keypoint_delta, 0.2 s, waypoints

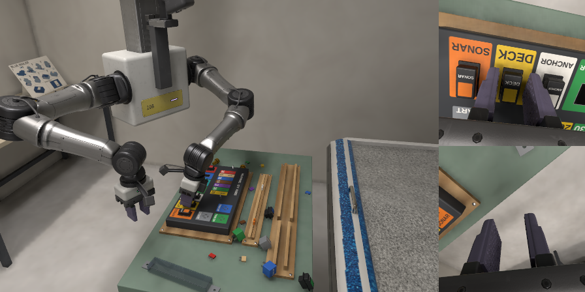R -246 576 759, 0 100 0, -70 0 -72, 31. L -123 651 922, -26 96 7, 24 0 97, 31. Base. Camera 705, -1 44 90, 100 2 0

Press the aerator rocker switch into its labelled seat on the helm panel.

R500500500 L500495500500500500500500500 B500500500
